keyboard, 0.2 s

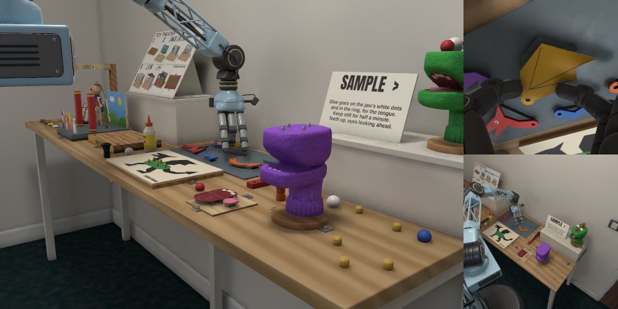R -12 276 1387, 0 100 -2, 18 -2 -98, 43, tips 0 -36 159, 30 113 166, 0 30 160, -30 113 166. Camera 313, 0 22 97, 100 1 0

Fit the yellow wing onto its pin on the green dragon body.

> a27 r9 s28 q5 x3
